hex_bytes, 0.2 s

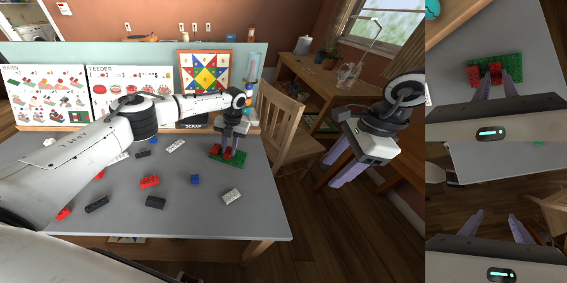R 356 366 256, 0 100 1, 31 -1 95, 73. L 72 484 447, 0 100 0, 91 0 -41, 30. Base. Head 17 44. Camera 514, 0 69 73, 100 0 0

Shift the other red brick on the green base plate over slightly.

8008008008008008006D17FC7F6840800800800FFF800800800800800
